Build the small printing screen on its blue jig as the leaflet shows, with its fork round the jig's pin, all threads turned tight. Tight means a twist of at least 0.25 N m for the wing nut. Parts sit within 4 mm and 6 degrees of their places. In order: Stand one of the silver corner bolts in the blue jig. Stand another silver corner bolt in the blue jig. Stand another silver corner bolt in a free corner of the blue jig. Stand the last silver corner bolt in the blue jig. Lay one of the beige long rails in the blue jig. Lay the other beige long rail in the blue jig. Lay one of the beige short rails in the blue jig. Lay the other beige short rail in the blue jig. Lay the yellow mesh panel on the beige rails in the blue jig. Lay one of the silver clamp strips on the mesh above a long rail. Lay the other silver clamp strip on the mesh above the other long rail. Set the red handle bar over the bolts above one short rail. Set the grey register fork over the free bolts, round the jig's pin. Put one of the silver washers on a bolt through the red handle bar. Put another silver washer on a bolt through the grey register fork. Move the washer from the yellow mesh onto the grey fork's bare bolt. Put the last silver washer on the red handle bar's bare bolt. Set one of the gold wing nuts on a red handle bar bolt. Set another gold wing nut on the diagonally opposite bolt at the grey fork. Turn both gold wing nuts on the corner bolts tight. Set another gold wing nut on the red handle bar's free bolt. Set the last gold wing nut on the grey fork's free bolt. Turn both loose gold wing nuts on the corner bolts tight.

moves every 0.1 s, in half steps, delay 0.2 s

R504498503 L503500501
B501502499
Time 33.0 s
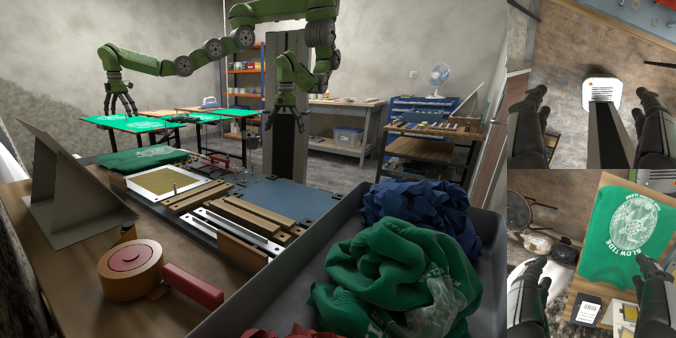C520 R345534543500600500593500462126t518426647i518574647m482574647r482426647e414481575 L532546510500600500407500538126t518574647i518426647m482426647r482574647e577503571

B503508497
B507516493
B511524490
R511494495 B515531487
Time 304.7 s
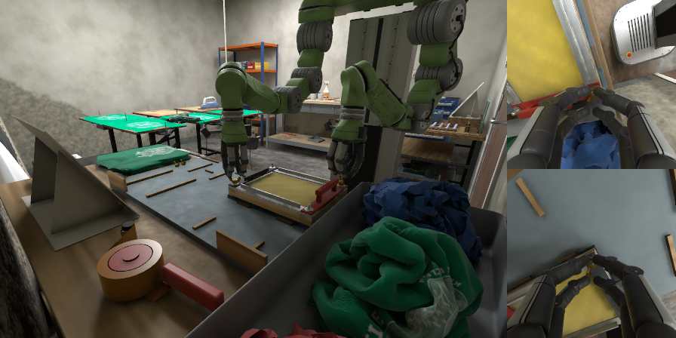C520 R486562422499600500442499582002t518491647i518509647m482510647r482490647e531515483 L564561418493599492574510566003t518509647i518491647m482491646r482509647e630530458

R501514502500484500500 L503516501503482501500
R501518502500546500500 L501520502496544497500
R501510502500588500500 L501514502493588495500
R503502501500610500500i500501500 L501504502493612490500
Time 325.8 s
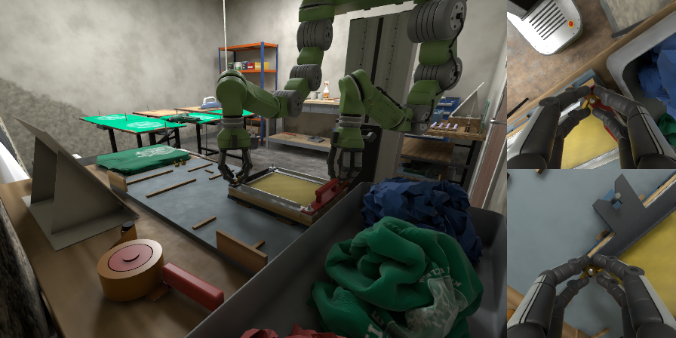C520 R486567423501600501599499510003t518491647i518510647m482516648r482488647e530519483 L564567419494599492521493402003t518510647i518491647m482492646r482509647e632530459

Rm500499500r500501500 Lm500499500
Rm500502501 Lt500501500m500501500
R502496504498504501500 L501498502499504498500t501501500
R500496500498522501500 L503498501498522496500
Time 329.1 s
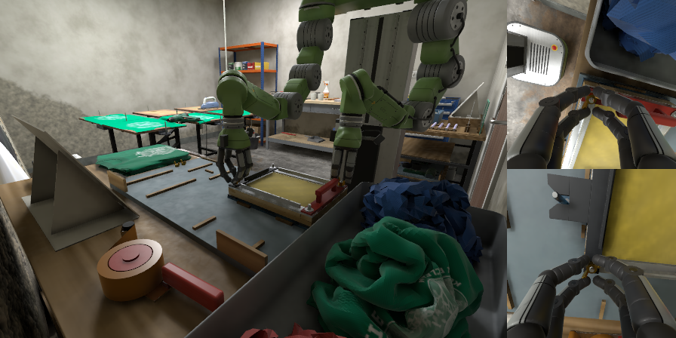C520 R486567422499600500584501445002t518491647i518509647m482509647r482491646e531521483 L565566418494599492457490410003t518509646i518491647m482491647r482509647e633527459

Ri500507502
Rr500491503 Lm500491502
Lt498505502
R502498504500498500500 L502500504
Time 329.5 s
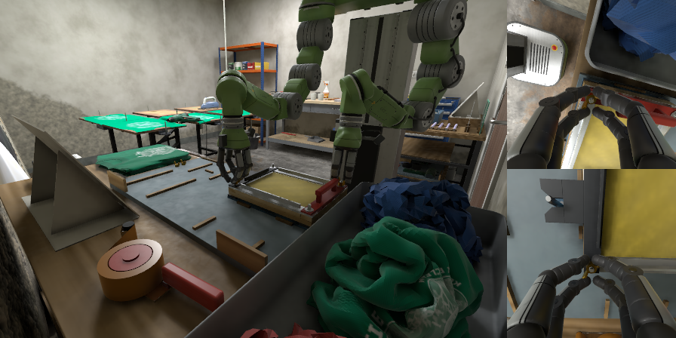C520 R486567422500600500580500439002t518491647i518509647m482509647r482491646e531521483 L565566418494599492457490410002t518509646i518491647m482491646r482509647e633527459

R502496504500462500500 L502498504501494502500
R502492504500428500500i500508502r500491503 L502496504501484502500
R502490504500440500500i500506501r500492502 L503494501502466504500m500491503
R501488502500472500500t500497500i500501499m500503500r500496500 L500492500503454505500
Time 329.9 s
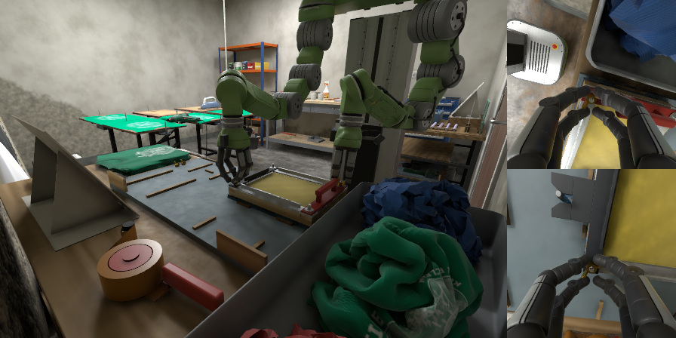C520 R486566422500600500593500464007t518491647i518514648m482509647r482485648e531520484 L565566418494599492463490407004t517510647i518491647m482489647r482509647e633528459

R500480504500492500500t500495500m500505500r500501498 L500492500502460504500t500502500m500496501
R495472512500496500500t500496500i500499499r500503498 L503492501501474502500m500503499
R475478535500488500500i500499499r500503498 L503484501501488502500t502497499m500507498
R454490560500476500500r500502499 L501472502t502496499m500507498
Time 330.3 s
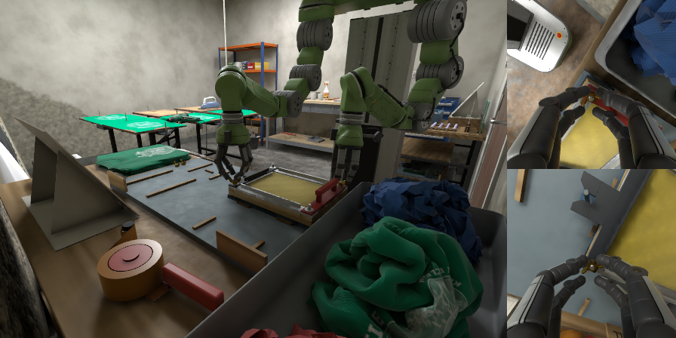C520 R485562423500600500597500477012t518486647i518515647m482513647r482484647e530519484 L565565418493599491491491401007t516514648i518491647m482483649r482509647e632528459

R435496585500468500500 L500456500
R424498600501462502500 L501444497
R420498606501458502500e485502525 L506438481495500503500e496460495
R420498606500458500500e484504521 L513436463489500505500e498470496
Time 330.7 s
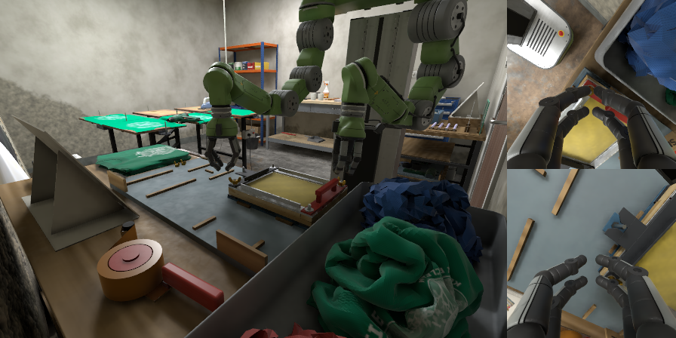C520 R472561440500600500600500499012t518486647i518514646m482514647r482486646e526519492 L565556418493599492492491401003t518510647i518491647m482490647r482509647e631524458

R419498604500458500500 L518436442483508511500
R419500604500458500500 L521438425478520513500
R421498603501458502500 L524438417474534511500
R422498605501458502500 L526436416470546506500
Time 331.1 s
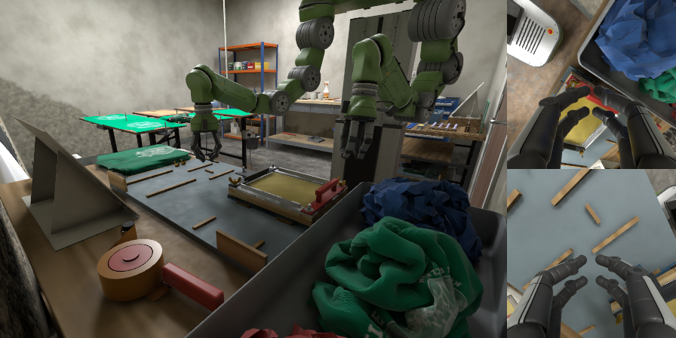C520 R455561462501600499595499530012t518486647i518514646m482514647r482486646e519518501 L568542406484597481487479403003t518510647i518491647m482490647r482509647e631520457

R421496603501458502500 L526438416468552502500
R421496603501460502500 L526438416467552501500
R425498597501462502500 L526436416468544502500
R434502588501464502500 L524438417469532504500
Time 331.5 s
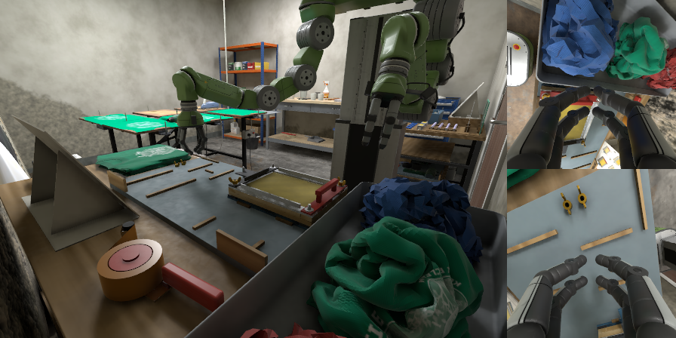C520 R437561485501600499582500557012t518486647i518514646m482514647r482486646e509513509 L572529387472591468455459421003t518510647i518491647m482490647r482509647e630518454

R449520569501472502500 L522450422472516507500
R463538552501480502500e474486519 L521464430477506511500
R478548528501488502500e487494511 L519480444483500511500
R493546512499494503500 L516492459487498509500
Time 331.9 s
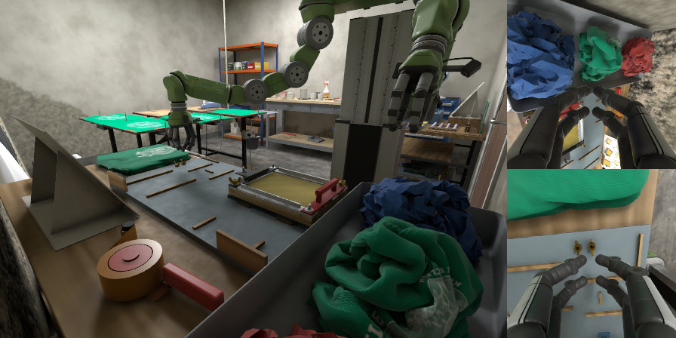C520 R425566501501600500568499574012t518486647i518514646m482514647r482486646e500508515 L576518370462581456446442439003t518510647i518491647m482490647r482509647e628518447

R501532502 L510500475
R503516501 L507500488495500503500
R502506499501500502500 L505500496
hold
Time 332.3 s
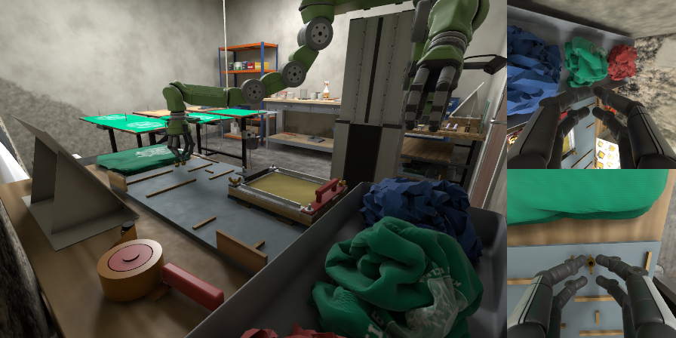C520 R424573503501600499566500575012t518486647i518514646m482514647r482486646e500509515 L578517363459577451449436443003t518510647i518491647m482490647r482509647e629520445

hold
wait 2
L504500500
R505496497
L504500500
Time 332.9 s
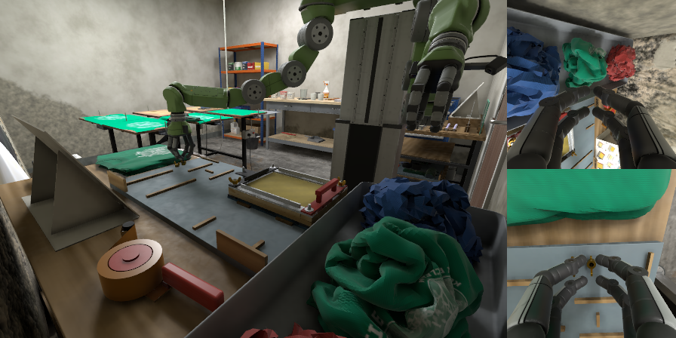C520 R423574502500600500566500575012t518486647i518514646m482514647r482486646e500509515 L578517363459576451449436443003t518510647i518491647m482490647r482509647e629520445

hold
hold
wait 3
R503498501495498504500
R505498502491496509500
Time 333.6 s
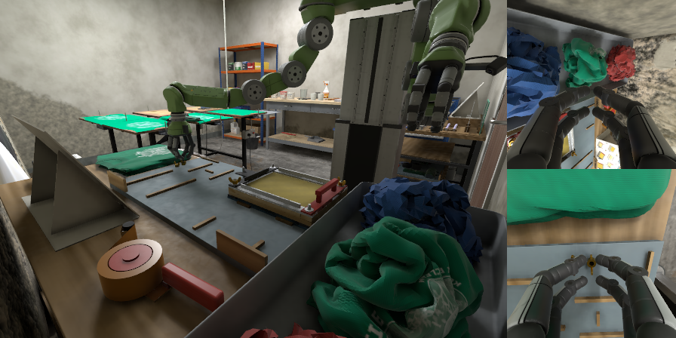C520 R424573502500600500566500575012t518486647i518514646m482514647r482486646e500509515 L578517363459576451449436443003t518510647i518491647m482490647r482509647e629520445

R506498504490496512500
R505500502488496512500
R504512503
R503522501496500502500t500503500i500498500m500497500r500502500
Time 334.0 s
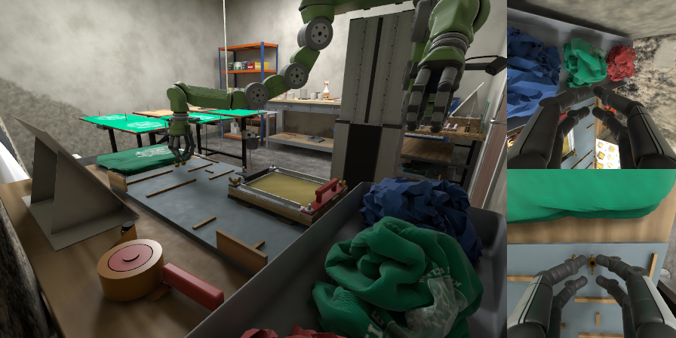C520 R424574502494600494563509577012t518486647i518514646m482514647r482486646e505514518 L578517363459576451449436443003t518510647i518491647m482490647r482509647e629520445

R502522499498500501500t500505500i500495500m500494500r500505500
R502516499t500505500
R503506501t500505500i500495500m500494500r500505500
Rt500505500i500495500m500494500r500505500
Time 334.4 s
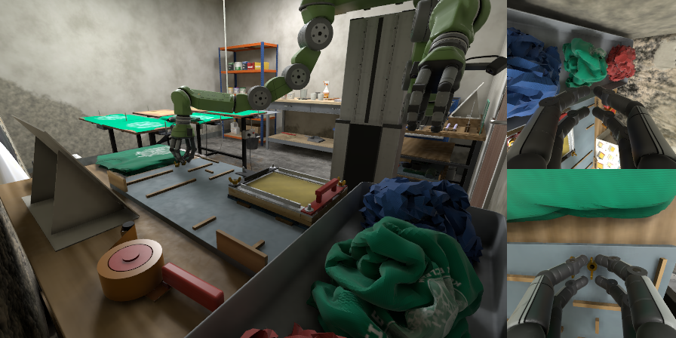C520 R424578502492599491563512577005t518490647i518511647m482511647r482488647e506516518 L578517363459576451449436443003t518510647i518491647m482490647r482509647e629520445

Rt500501500i500499500m500498500r500502500
Rt500505497i500492496m500492496r500508496
Rt500510494i500485492m500485491r500515492
Rt500514492i500480489m500480488r500520489
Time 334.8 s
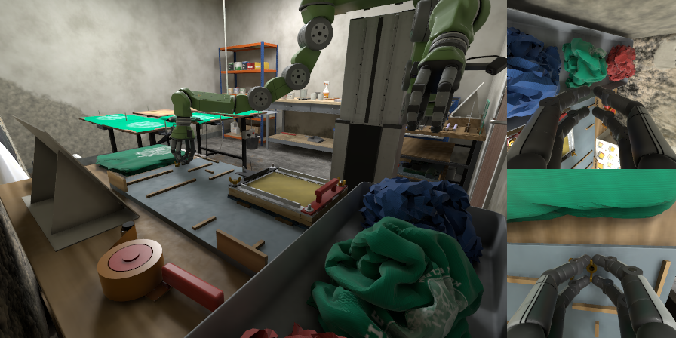C520 R424578502492599491563512577001t518492647i518509647m482508648r482491647e506516518 L578517363459576451449436443003t518510647i518491647m482490647r482509647e629520445

R502494499t500513493i500481490m500481489r500518490
R503480501t500512494m500481490r500518491
R505462497
R516444483500506500500
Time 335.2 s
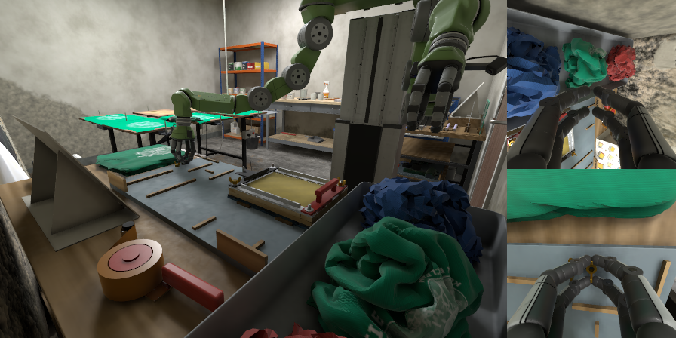C520 R424578502492599491563512577000t518494646i518508646m482506646r482492646e506516518 L578517363459576451449436443003t518510647i518491647m482490647r482509647e629520445

R533428464502512499500
R556424437501520497500
R576428414500526496500
R586450402500530496500
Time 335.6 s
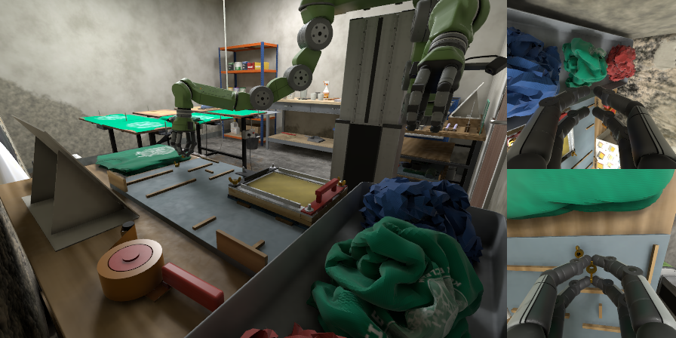C520 R429565497491599492567512573000t518494646i518508646m482506646r482492646e510516515 L578517363459576451449436443003t518510647i518491647m482490647r482509647e629520445

R589474401500532496500
R588492401500532496500
R587498400500530496500
R589500399500530496500
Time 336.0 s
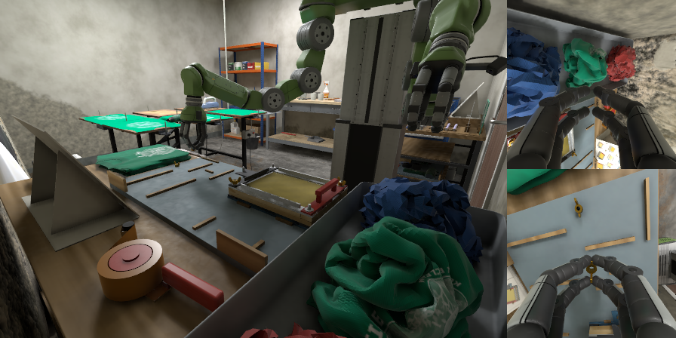C520 R446557476491599494582511556000t518494646i518508646m482506646r482492646e521518507 L578517362459576451449436443003t518510647i518491647m482490647r482509647e629520445

R589500401500532496500
R588498401500532496500
R588498401500530496500
R588498401500530496500
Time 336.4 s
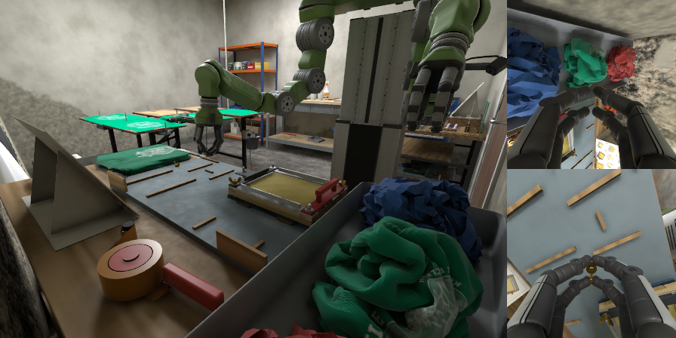C520 R464557455492600496593509536000t518494646i518508646m482506646r482492646e529520499 L578517363459576451449436443003t518510647i518491647m482490647r482509647e629520445

R587498404500532496500
R585500405498532496500
R585498405498530496500
R586498402498530496500
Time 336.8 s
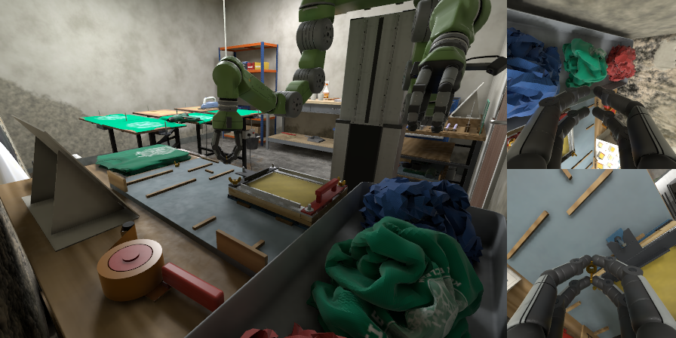C520 R483557433494600498599506513000t518494646i518508646m482506646r482492646e533520489 L578517362459576451449436443003t518510647i518491647m482490647r482509647e629520445

R586498402498530496500
R585498405498532496500
R585498405500532496500
R585496405498530496500
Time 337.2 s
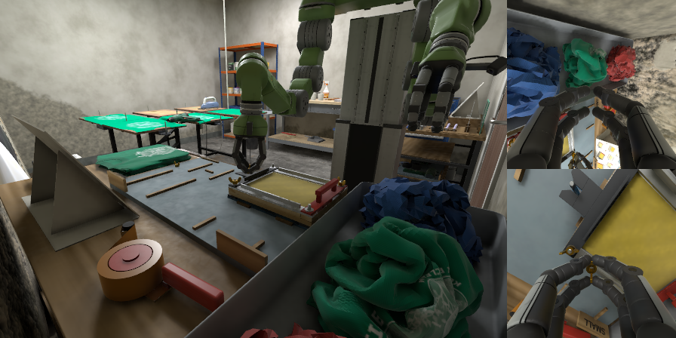C520 R501557412496600500599504490000t518494646i518508646m482506646r482492646e538517476 L578517362459576451449436443003t518510647i518491647m482490647r482509647e629520445

R583496406498530496500
R579498410498530496500 L502498504
R571498418498526496500
R556504437496520497500
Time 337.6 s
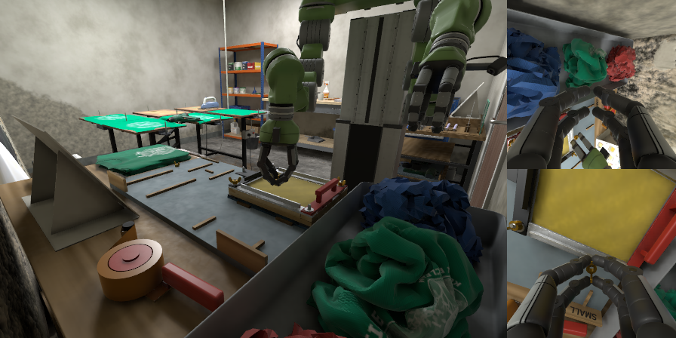C520 R520557391498600501595502468000t518494646i518508646m482506646r482492646e543507461 L578517362459576451449436443003t518510647i518491647m482490647r482509647e629520446

R540510454496516497500
R521518474497510499500
R508520489497504499500
R502518499497502499500
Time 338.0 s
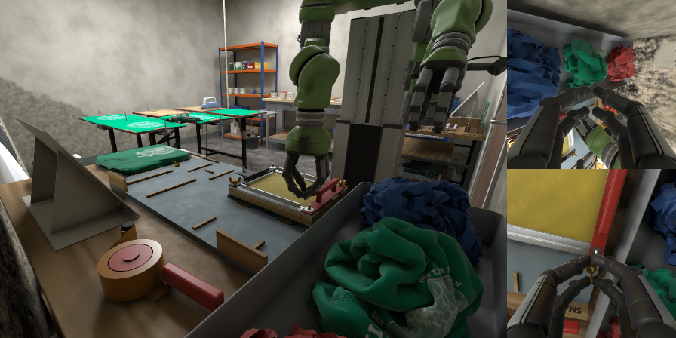C520 R531559378500600502589501454000t518494646i518508646m482506646r482492646e547498452 L578517362458576451449436443003t518510647i518491647m482490647r482509647e629520446

R499508503
R497502504
hold
hold
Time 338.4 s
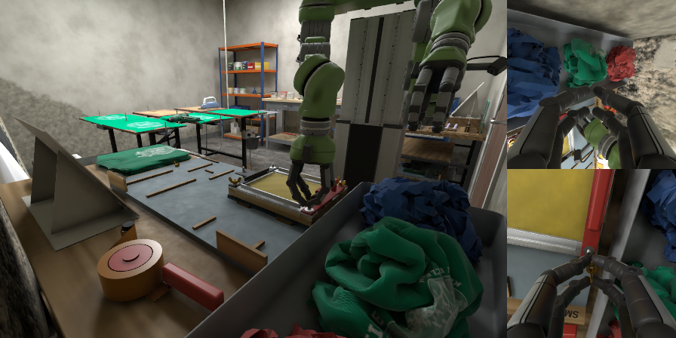C520 R532562377500600501588500453000t518494646i518508646m482506646r482492646e547498452 L578517362458576451449436443003t518510647i518491647m482490647r482509647e629520446

hold
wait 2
R497498508
hold
hold
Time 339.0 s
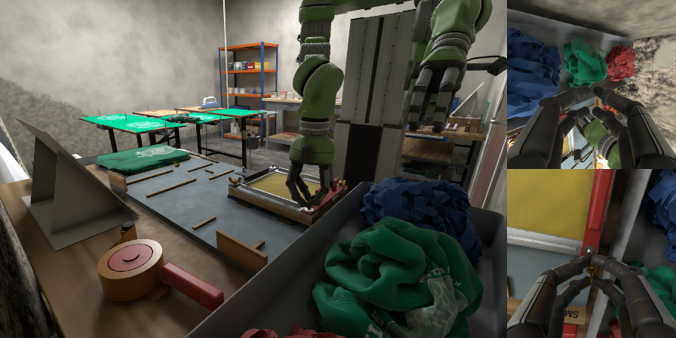C520 R531562377500600500588500453000t518494646i518508646m482506646r482492646e547498453 L578517362458576451449436443003t518510647i518491647m482490647r482509647e629520446

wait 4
R502498508
R503500514
R505500520
R509500522
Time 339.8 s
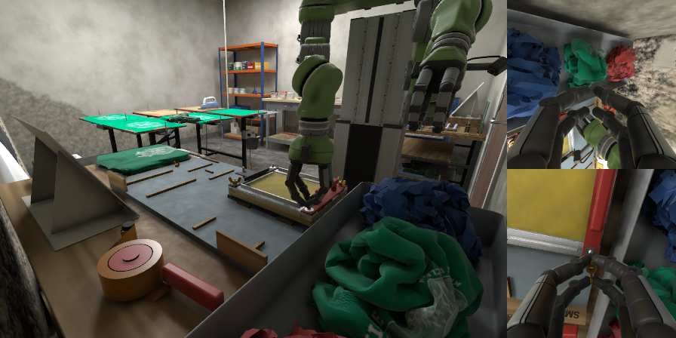C520 R532563378500600501588500453000t518494646i518508646m482506646r482492646e547500454 L578517362458576451449436443003t518510647i518491647m482490647r482509647e629520446

R508500521
R505500515
R502502508
R500504504
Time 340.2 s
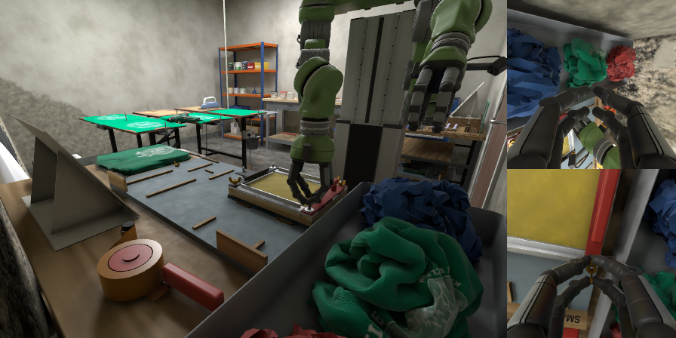C520 R533563381500600500588500453000t518494646i518508646m482506646r482492646e548505457 L578517362458576451449436443003t518510647i518491647m482490647r482509647e629520446

R499502503
R500502504
R500504504
R500506504
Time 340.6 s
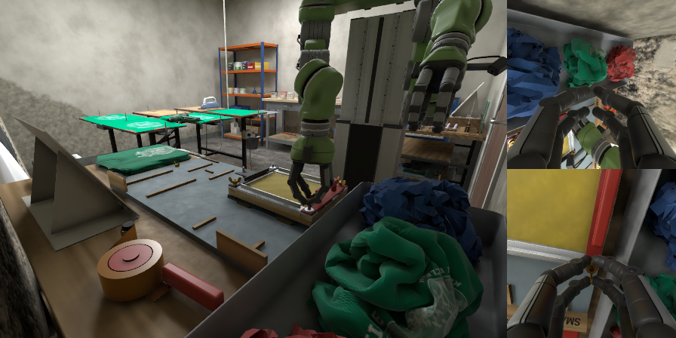C520 R533564382500600500588500453000t518494646i518508646m482506646r482492646e548506457 L578517362458576451449436443003t518510647i518491647m482490647r482509647e629520446

hold
hold
hold
R502504504t500506497i500490495m500490495r500509496e499512498 Le495508489
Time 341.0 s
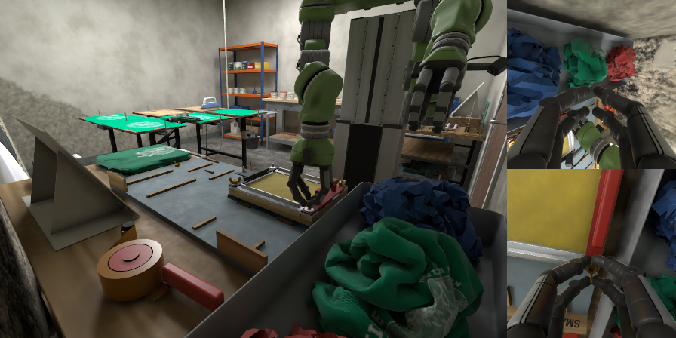C520 R533565382500600500588500453000t518494646i518508646m482506646r482492646e548506457 L578517362458576451449436443003t518510647i518491647m482490647r482509647e629520446

R502508504t500499500i500499500m500499500r500501500
R500506504i500501500m500501500r500499500
Rt500499500i500502500m500501500r500499500
R500502504t500498500i500502500m500502500r500498500
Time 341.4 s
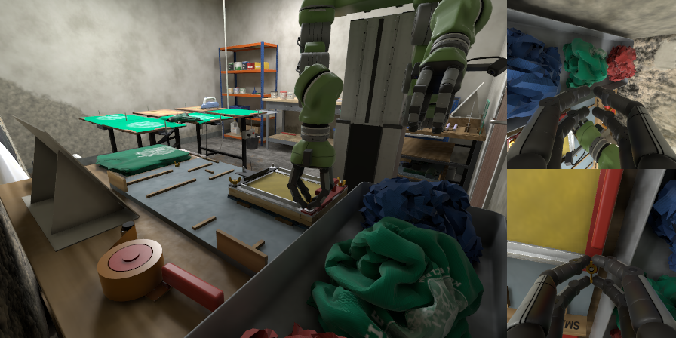C520 R533566381500600500588500453001t518492646i518509646m482508647r482491646e548508457 L578517362458576451449436443003t518510647i518491647m482490647r482509647e628522445

R499500503498500501500t500497500i500502500m500502500r500497500
Rt500495500i500505500m500506500r500495500
Ri500504500
Rt500497500
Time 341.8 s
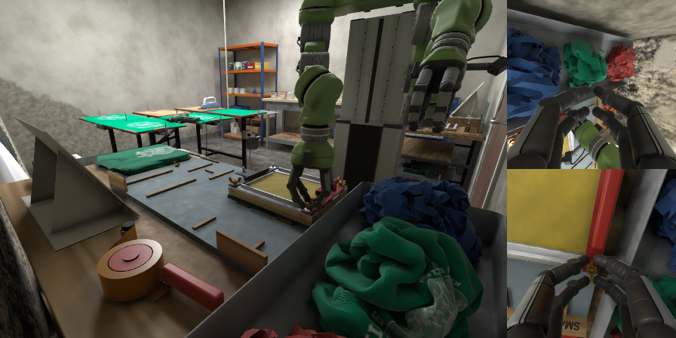C520 R533567382500600500588500453007t518488646i518512646m482511647r482488646e548508458 L578517362458576451449436443003t518510647i518491647m482490647r482509647e628522445

hold
R500496504
R500482504
R500470504t500499500m500499500
R494462510500498500500t500503499i500495498m500494498r500505499
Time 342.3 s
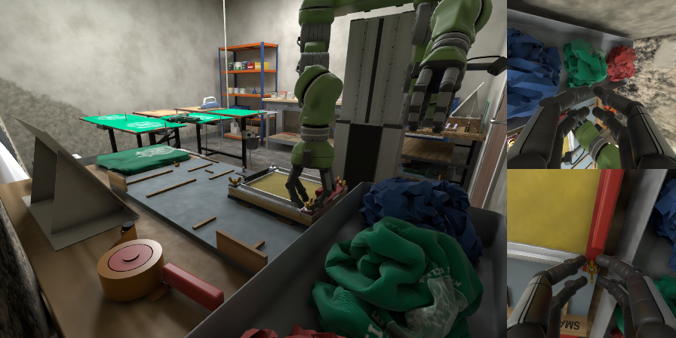C520 R533566382500600500588500453013t518486646i518515646m482515647r482485646e548508458 L578517362458576451449436443003t518510647i518491647m482490647r482509647e628522445

R483464520500494500500t500501500i500499500m500499500r500501500
R460476542500486500500t500503499i500495498m500494498r500505498
R438490564502478499500t500499501i500502501m500502501r500498501 L499500503501498502500
R421498581502472499500 L494510505506492504500
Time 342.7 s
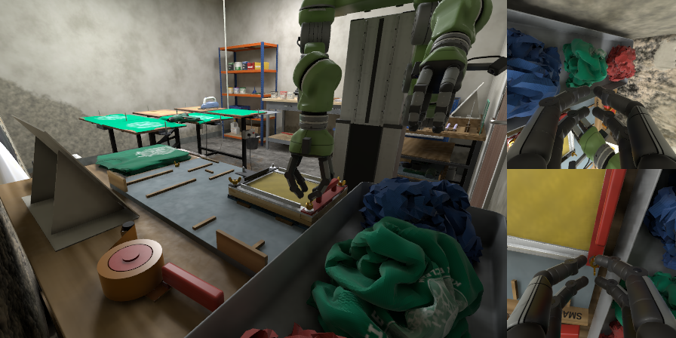C520 R531559384500600499590500456009t518487646i518512646m482512646r482488646e546510461 L578517362458576451449436443003t518510647i518491647m482490647r482509647e628522445

R413500587500468500500 L487520509512484505500
R412500590500468500500 L478526513523470511500
R412500590503468501500 L471528514532456515500
R412500590503468501500 L466532517535448516500
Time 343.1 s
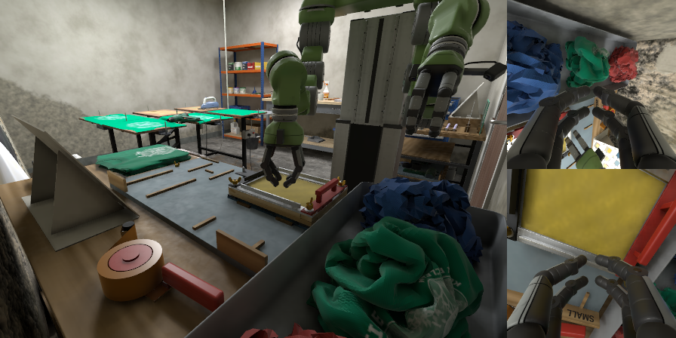C520 R514558401500600499597500476012t518486647i518514646m482513647r482486647e540517473 L576520363460578452457438434003t518510647i518491647m482490647r482509647e627522444

R412500590503468501500 L464532518537446516500
R411500590503468501500 L464530518537444516500
R411500590501468502500 L463530516534442515500
R412500590500468500500 L463530516533440513500
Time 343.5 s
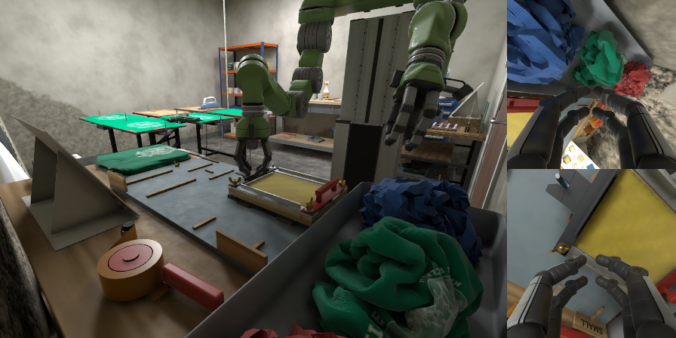C520 R495558420500600499600500499012t518486647i518514646m482514647r482486647e533519484 L569528367467586460494456410003t518510647i518491647m482490647r482509647e623522441

R414500589500468500500 L464532518533440513500
R413500587503468501500 L464530518532440511500
R413498587503468501500 L464532518530438507500
R415498586501468502500 L465532515528438506500
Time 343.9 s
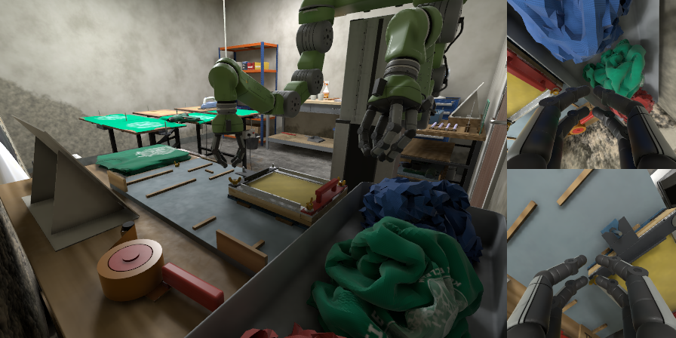C520 R476558439501600499597500523012t518486647i518514646m482514647r482486647e527519492 L561535370475592470538481410003t518510647i518491647m482490647r482509647e617521438

R416498588501468502500 L465532515525436506500
R414498589501468502500 L466530517524436504500
R414498589501468502500 L466530517523436502500
R415498586501468502500 L465530515523436502500
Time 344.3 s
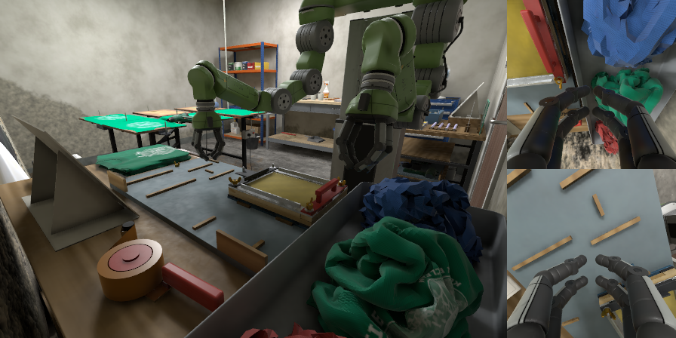C520 R457558457501600500589500546012t518486647i518514646m482514647r482486647e518516499 L553542373483596479576499435003t518510647i518491647m482490647r482509647e610521434

R415498586501468502500 L465530515522434500500
R415496586501468502500 L465528515521434497500
R419498584499468503500 L466522517518434496500
R425504579499472503500e470486517 L468512516517434494500e463472483
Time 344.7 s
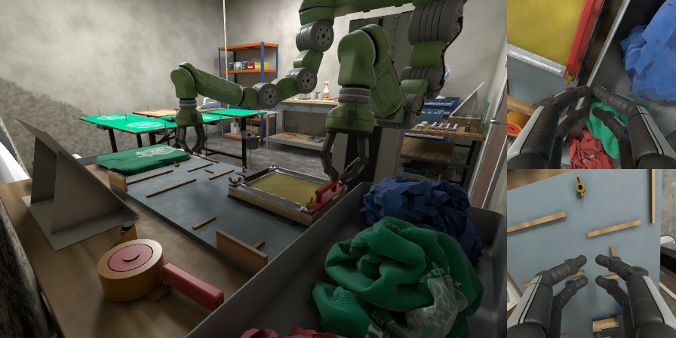C520 R438559476501600500576499566012t518486647i518514646m482514647r482486647e507510505 L546549377492599489598506480003t518510647i518491647m482490647r482509647e602519430

R436514569501476502500e449470523 L468504516516434492500e463456483
R449532551500482500500 L467502514513434491500e462458481
R466552535501486502500 L469508513511438490500e463464483
R483558520501492502500e490504503 L475528512509446491500e469482486
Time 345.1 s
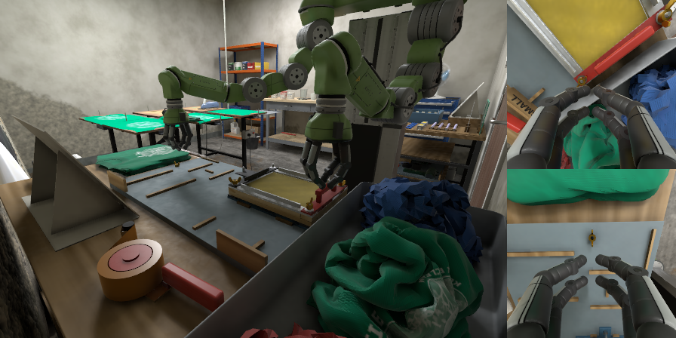C520 R422561493501600500561500579012t518486647i518514646m482514647r482486647e496504511 L538552381501600500596499529003t518510647i518491647m482490647r482509647e594512427

R495544507e492500502 L480538510505458493500
R503530501 L490534507505474496500
R504516500 L497520504502486499500
L503508501500494500500
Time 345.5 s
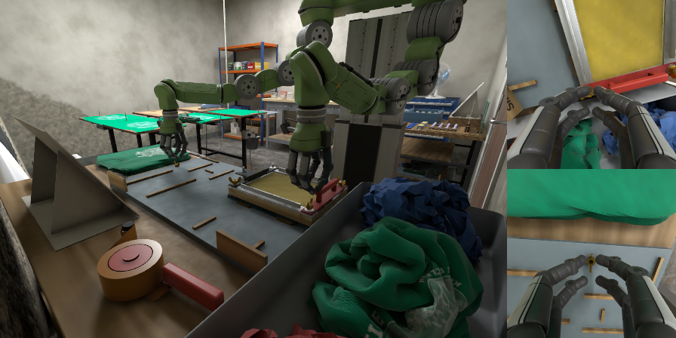C520 R418573496501600500557499582012t518486647i518514646m482514647r482486647e494504512 L532559383507599507579490561003t518510647i518491647m482490647r482509647e588510425

hold
hold
L503498501
hold
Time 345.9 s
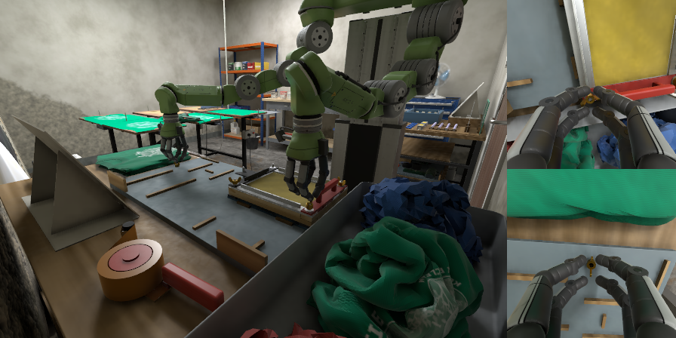C520 R418574496500600500557500582012t518486647i518514646m482514647r482486647e494505512 L532560383507599508576489564003t518510647i518491647m482490647r482509647e588511425

hold
R505498497
R507496496
hold
hold
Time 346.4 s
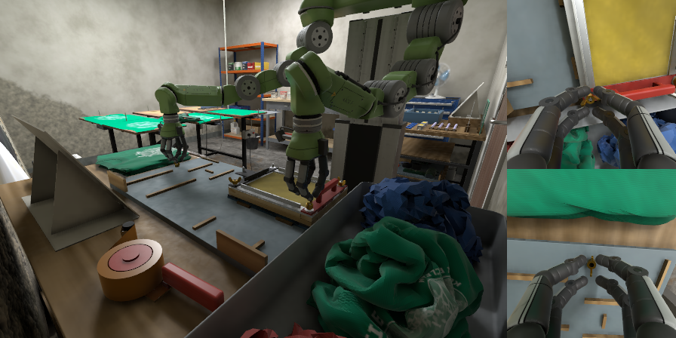C520 R419574496500600500557500582012t518486647i518514646m482514647r482486647e494505512 L532560383507599508576489564003t518510647i518491647m482490647r482509647e588511425

R504498500
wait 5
R503496501500506500500
R503498501498514501500
R503506501499516503500
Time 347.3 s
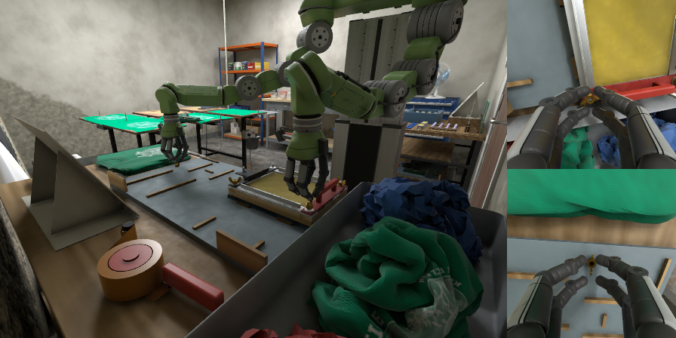C520 R419574496500600500557500582012t518486647i518514646m482514647r482486647e494505512 L532560383507599508576489564003t518510647i518491647m482490647r482509647e588511425

R505516502501512502500t500503500i500498500m500497500r500503500
R504518500t500505500i500496500m500495500r500505500
R504516500t500505500i500496500m500495500r500505500
Rt500505500i500495500m500494500r500505500
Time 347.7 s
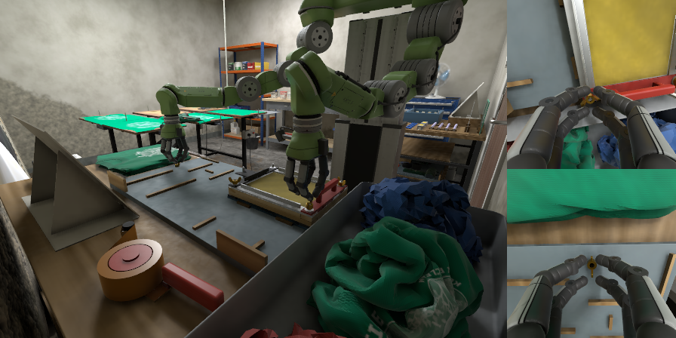C520 R419576496500600500565500576009t518488647i518513646m482512647r482487647e495506512 L532560383507599508576489564003t518510647i518491647m482490647r482509647e588511425

R504502500t500505500i500495500m500494500r500505500
R503498501t500502500i500498500m500499500r500501500
Rt500505497i500493496m500492495r500508496
Rt500509494i500485492m500484491r500515492
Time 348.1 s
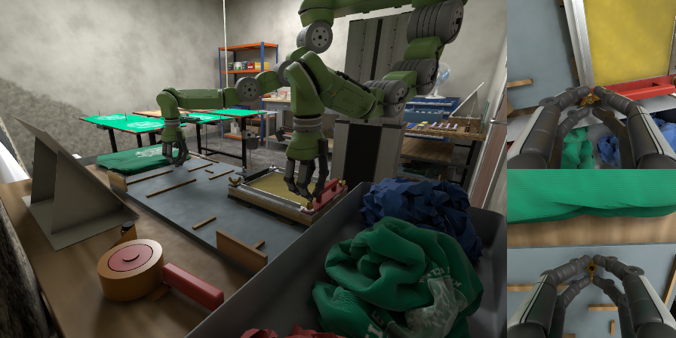C520 R419578496500600500565500576001t518493647i518510647m482508648r482491647e494506512 L532560383507599508576489564003t518510647i518491647m482490647r482509647e588511425

Rt500513493i500480490m500479489r500520489
R504494500i500482491m500480490r500519490
R504480500
R508462498
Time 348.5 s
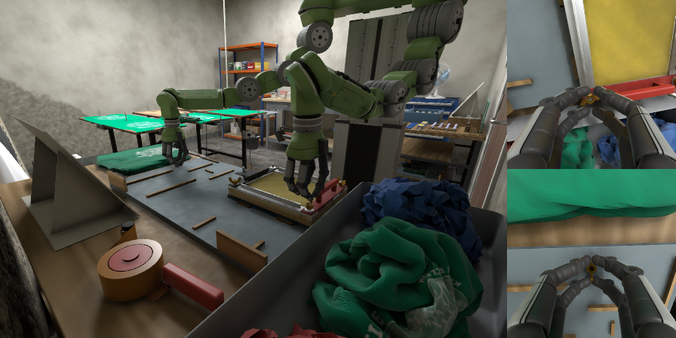C520 R419578496500600500565500576000t518494646i518508646m482507646r482493646e495507512 L531561383507599508576489564003t518510647i518491647m482490647r482509647e588511425

R525440492
R550428484
R582422471500498500500
R609428458
